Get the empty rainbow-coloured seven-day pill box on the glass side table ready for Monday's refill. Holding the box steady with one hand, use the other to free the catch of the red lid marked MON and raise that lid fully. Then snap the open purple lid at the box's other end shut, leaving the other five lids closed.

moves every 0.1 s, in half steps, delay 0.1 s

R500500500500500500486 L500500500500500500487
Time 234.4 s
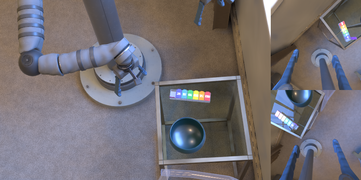C564 R450875437500600500424500435124e367814434 L535864509500600500424500435124e547813590

R510506500500498496500 L500508492498498502500
R526516501498494490473 L499520478492492504473
R552534501497490480500 L500544456484484507500
R580550502495484470466 L499566434476476509476
R602562501492480462500 L498584416473470513500
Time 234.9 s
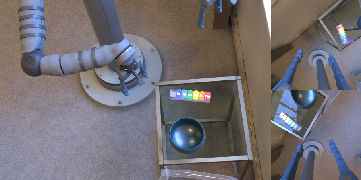C564 R456879437507600499427505432091e367817435 L535869504497600494428494431092e545816590

R616570502490476456486 L499592404469466516487
R620572502490476454500 L499596400465466516500
R620574502490476452487 L499598398463464514486
R620572502490476452500 L499598400463464514500
R620572504490476452486 L499598400465464514487
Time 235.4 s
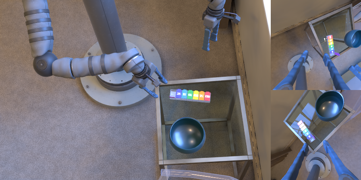C564 R481894438538592497444521420056e372834443 L534889483490595470450469420058e537833586

R620570504490476452500 L501596400465464514500
R620572504490476452491 L501596398463462516491
R618570502490476452500 L501594400463464514500
R614568504490476452500 L501592404465464514500
R594556501492482460500 L500578420471470511500
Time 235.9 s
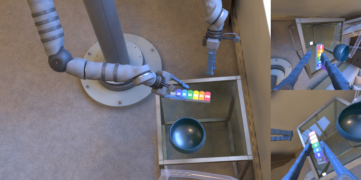C564 R508910439567574503470531410034e382848454 L534910460490582444477443421036e524848579

R568540499493488470500 L501556442478478507500
R542524498495494482500 L502534466486486503500
R522514501498498490500 L501518482492492500500
R512508499498500494500 L500510490496494500500
hold
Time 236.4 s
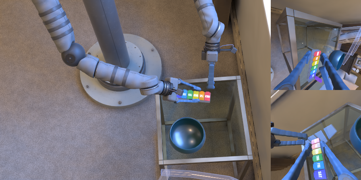C564 R520917439579562506483532407034e394852462 L534920450494574433490433427036e515855572

L500502498498498500500
hold
L500500500
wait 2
R502512500 L500504496
R502526500 L500508492
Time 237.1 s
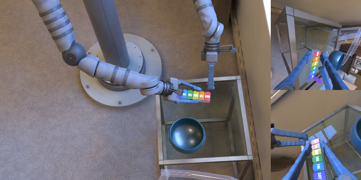C564 R520918439579561506483531407034e394852463 L534920450495573432491432427036e514855572

R502542500500498500500 L499516486
R500550500 L497520482
R494550500498500504500 L497524480
R490548502496500506488 L497522478
R488540503496500506500 L497516474
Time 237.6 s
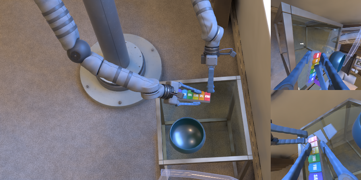C564 R521926439579561506483531406034e399854467 L534924447495573432491432427036e512855568

R486546505496500508500 L497510472
L495504474
R484546499 L495498476
R484546501 L495488478496500502500
R484546503492500506496 L495480476492500502500
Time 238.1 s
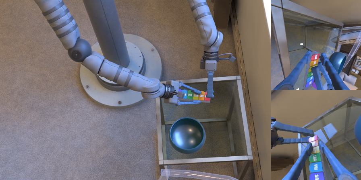C564 R521926440579561507483532407024e400854468 L533926442495573432491432427036e510853561

L495470470490498502500
L494462466
L494452460
R487546515496496508500 L494444456500500500500
L496464460506500500500
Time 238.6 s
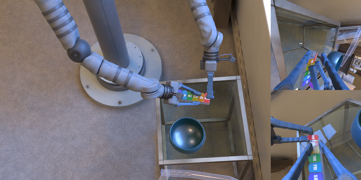C564 R520926438579561505482530406024e399854467 L532920438495571430492429430036e510852560

L498472456506500500500
L496488452504500500500
L496500452
L496508462
L497512474
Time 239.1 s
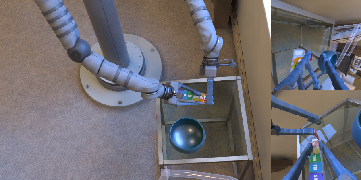C564 R520926438579561505482531407024e399854467 L531915428495573432491432427036e507846548

hold
hold
hold
hold
R489538513496498506510 L502500502500502500500
R490530506498502506500 L500498506500504500500
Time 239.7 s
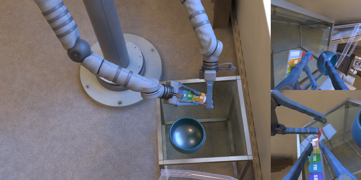C564 R521926438579561505482531407024e399854467 L530916425495573432491432427036e505843543

R494514498500504504500 L501496514500506500500
R492496492500504502500 L501494524500508500500
R475476489502500508500 L506498536
R449458485505494514479 L506504546500506500500
R421450482507486522500 L502514548
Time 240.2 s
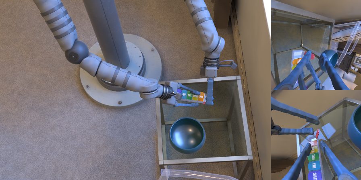C564 R518924437578563505480532407034e396854466 L531915430492573432488432428036e508846549

R399454485509480526466e424460432 L498518542
R389456486509476528500 L485520527
R389460486511476527500 L475520513
R409480489509480524500 L472522503
R436504493507486518500 L478524503
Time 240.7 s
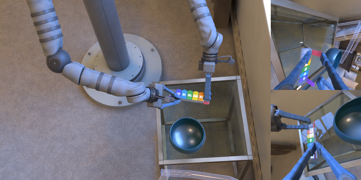C564 R496914433563575519486535407000e381846452 L529919437491573433487432428036e509851558

R464532500504492510500 L488520501
R484544503 L496514502
R501536516 L498510502
R511516527 L498510502502500500500
R516500543
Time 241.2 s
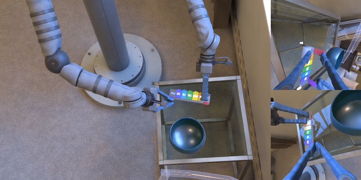C564 R490920434557578524489536408000e379845452 L527921437491573432487432428035e508853558

R521494551
R521500555
R519510555
R516522549
R512530543
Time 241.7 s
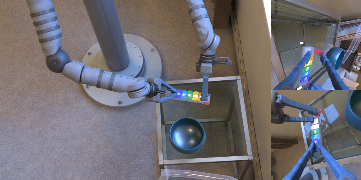C564 R494921446557578524489536407000e380847453 L527922437491574433487432428035e508852558

R504534532500500502500
R497536520
R493532510500500504500
R491536510
R491534510
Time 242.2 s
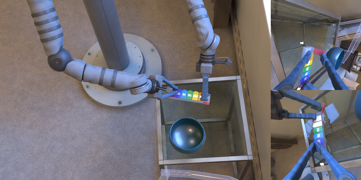C564 R495925450557579523488536407000e381850456 L527922437491574433487432428035e508852558

R491534510502498504500
hold
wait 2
R495524510 L498508500
R497512510502498502500 L498504502
R500488508502498500500 L498490506
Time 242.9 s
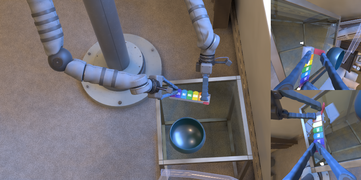C564 R495925450557579523488536407000e381850456 L527922437491574433487432428035e508852558

R502462506502498498525 L501472514
R492432496 L505448528
R475414489500500498540e454464460 L510428538
R455414488500500500540 L512416549
R447418491500500500529 L513412551498500502500
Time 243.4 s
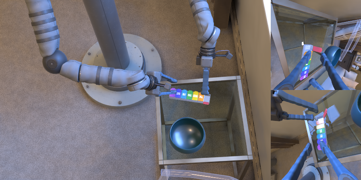C564 R493914450557579524489536407044e377847452 L528912442492574433487432427036e512854565

R456436494 L510428546
R470458496 L508446534
R486480499 L505470518
R494492498 L502486508
hold
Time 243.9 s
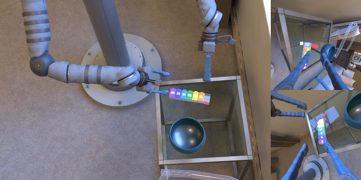C564 R485903449557579523489536407060e366840447 L529899450491573432488432428036e518853576

hold
hold
hold
hold
hold
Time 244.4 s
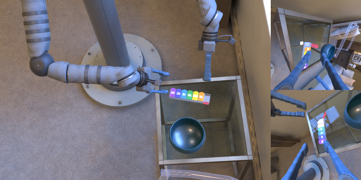C564 R485902449557579524489536407060e366840447 L529899450491573432488432428036e519852576

hold
hold
hold
hold
hold
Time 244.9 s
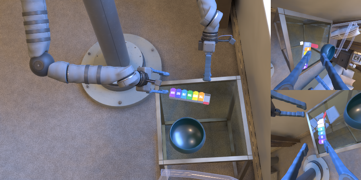C564 R485902449557579524489536407060e366840447 L530899450491573432488432428036e519852576

done
